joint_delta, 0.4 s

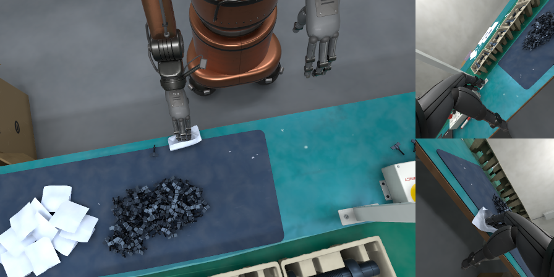R joints 2 57 -19 98 -8 -22 -7, 593 -262 6, 13 -8 -99, 99 0 13, 81, tips 13 -10 103, 18 87 105, 3 89 105, -10 89 102. L joints -48 47 -40 85 -6 27 23, 594 4 265, 0 0 -100, -100 0 0, 81, tips 13 10 103, 18 -89 104, 3 -89 105, -11 -90 102. Torso joints 70. Camera 868 -199 707, -29 -1 -96, 17 98 -6

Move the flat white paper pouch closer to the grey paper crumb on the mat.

R502491504498496525501499t500500500i500499500m500492502r500501500
